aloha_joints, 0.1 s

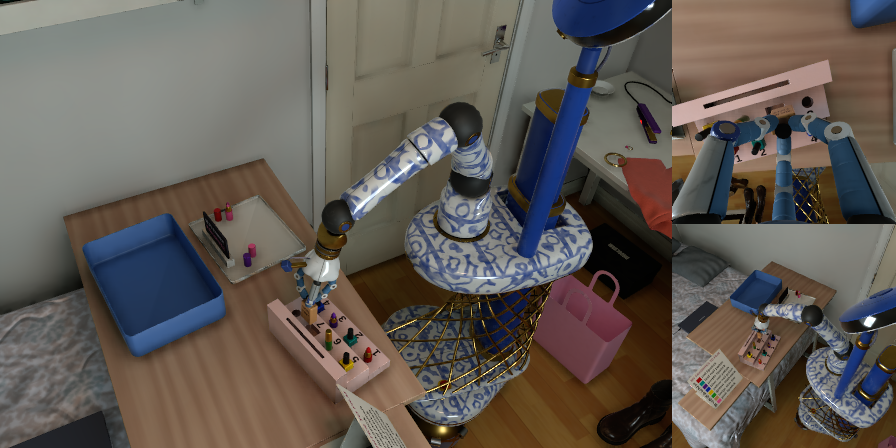R joints -49 30 -34 101 19 40 122, 555 184 165, 28 3 -96, -40 -91 -14, 14, tips 0 -16 145, 12 7 145, -13 8 145. Torso joints 522. Base. Camera 796 1110 1326, -22 -69 -69, -95 30 2
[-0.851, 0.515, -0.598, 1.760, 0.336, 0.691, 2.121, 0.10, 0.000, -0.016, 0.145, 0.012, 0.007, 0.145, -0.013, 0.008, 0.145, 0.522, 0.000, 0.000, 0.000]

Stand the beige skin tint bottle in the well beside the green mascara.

[-0.867, 0.554, -0.588, 1.734, 0.346, 0.714, 2.160, 0.00, 0.000, -0.007, 0.141, 0.001, 0.001, 0.138, -0.001, 0.001, 0.138, 0.522, 0.000, 0.000, 0.000]
